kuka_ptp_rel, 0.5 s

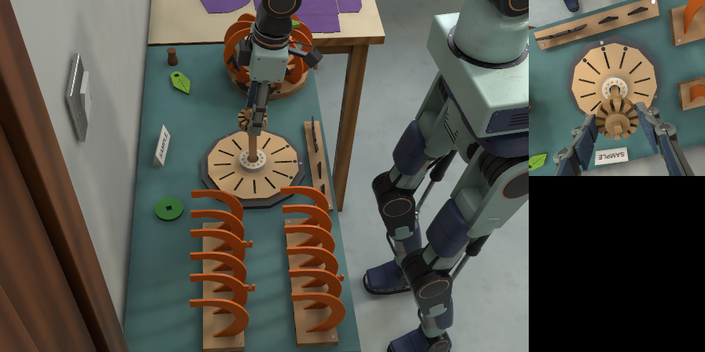R joints -9 28 -10 122 9 23 0, 479 -4 961, 15 -2 -99, 13 99 0, 55. Torso joints 441. Base. Camera 641 892 1848, -13 -63 -76, -98 19 1

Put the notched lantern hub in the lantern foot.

PTP_REL {A1 0.52, A2 1.57, A3 0.61, A4 0.10, A5 0.46, A6 -1.70, A7 -0.39}
GRIP(44.6)
